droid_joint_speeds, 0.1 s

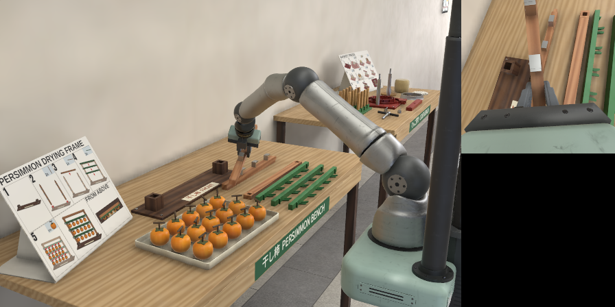R joints 10 53 -24 70 -6 31 59, 701 -362 125, 29 -50 -82, -94 -31 -14, 23. Torso joints 503. Base. Camera -226 1328 714, 48 -83 -29, -86 -50 0

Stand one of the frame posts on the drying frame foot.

[-0.36, -0.33, -0.14, 0.57, -0.20, -0.79, -0.05, 1.00, 0.000, 0.000, 0.000, 0.00]
